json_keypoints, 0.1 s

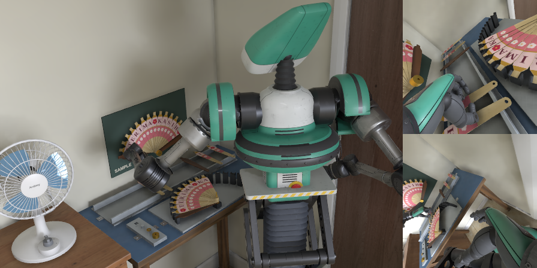R 180 -84 108, -17 96 -23, 85 2 -53, 96, tips 15 -12 123, 21 106 124, 4 106 125, -13 107 122, -28 104 102. L 363 454 20, -1 -1 -100, -66 75 0, 13, tips 17 -27 107, 17 -66 108, 6 -43 74, -10 -40 66, -22 -39 59. Base. Camera -1293 283 1015, 91 -1 -42, -4 -100 -6
{"right": {"points": [200.5, -199.5, 135.6, 131.1, -85.7, 138.2, 229.8, -83.3, 77.3], "thumb": [14.9, -12.1, 123.1], "index": [21.1, 105.7, 124.2], "middle": [3.9, 106.4, 125.3], "ring": [-12.5, 106.7, 121.6], "little": [-28.2, 104.4, 102.2]}, "left": {"points": [365.1, 455.3, 139.9, 352.6, 466.3, 20.0, 374.3, 441.6, 19.9], "thumb": [17.4, -26.8, 106.7], "index": [17.5, -66.2, 107.8], "middle": [6.4, -43.2, 73.9], "ring": [-9.6, -40.2, 65.5], "little": [-21.6, -38.8, 59.3]}, "base": [0.0, 0.0, 0.000]}

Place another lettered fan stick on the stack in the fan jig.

{"right": {"points": [200.7, -199.5, 135.8, 131.1, -85.9, 138.2, 229.8, -83.3, 77.3], "index": [21.1, 105.6, 124.2], "ring": [-12.6, 106.7, 121.6]}, "left": {"points": [365.1, 455.3, 140.0, 354.0, 464.7, 20.0, 373.0, 443.1, 20.0], "thumb": [17.9, -28.4, 106.6], "index": [17.4, -61.3, 107.8], "middle": [5.7, -43.3, 73.9], "ring": [-9.6, -40.4, 65.1], "little": [-21.4, -38.8, 59.4]}, "base": [-0.1, 0.1, 0.000]}
